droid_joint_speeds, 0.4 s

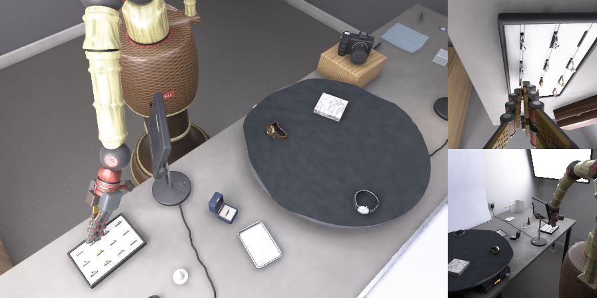R joints 22 32 54 61 -92 20 129, 693 -372 53, 35 -52 -78, 89 44 10, 2. Torso joints 282. Camera 1194 -142 1012, -55 21 -81, 37 93 0

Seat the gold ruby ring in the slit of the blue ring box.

[0.00, 0.11, -0.35, 0.10, 0.62, -0.15, -0.61, 1.00, 0.013]
